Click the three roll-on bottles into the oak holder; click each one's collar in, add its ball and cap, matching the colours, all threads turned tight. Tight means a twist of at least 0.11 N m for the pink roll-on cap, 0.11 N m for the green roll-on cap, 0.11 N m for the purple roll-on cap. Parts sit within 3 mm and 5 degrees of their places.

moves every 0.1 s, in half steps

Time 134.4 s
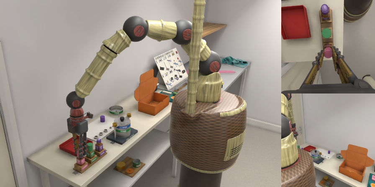C523 R431703531500600500576500434029e501556552

R506500500498614498500
R506500500500614500500
R506500500498616500500
R506500500498616500500
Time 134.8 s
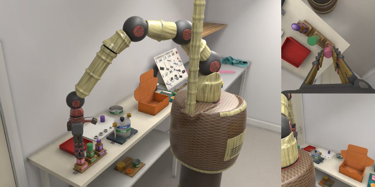C523 R431703531500600500516500401029e501556552

R506500500498614500500
R506500500498614500500
R506500500498616500500
R506500500498616500500
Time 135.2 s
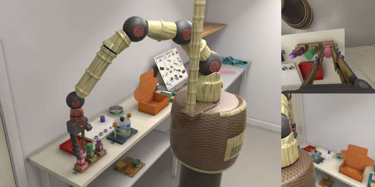C523 R432703532500600500432500427029e501557552

R506500500498614500500
R506500500498614500500
R506500500500614500500
R506500500500616500500
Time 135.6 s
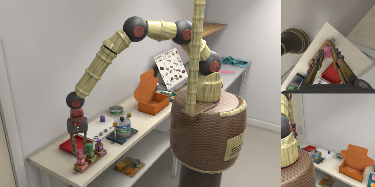C523 R432703532500600500400500497029e501557552

R506500500500616500500
R506500500500614500500
R506500500500614500500
R506500500500608500500
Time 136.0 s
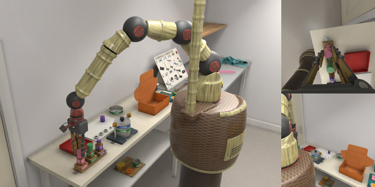C523 R432703532500600500422500562029e501557552

R506500500500572500500
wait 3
R504498500500500500511
hold
R504496500
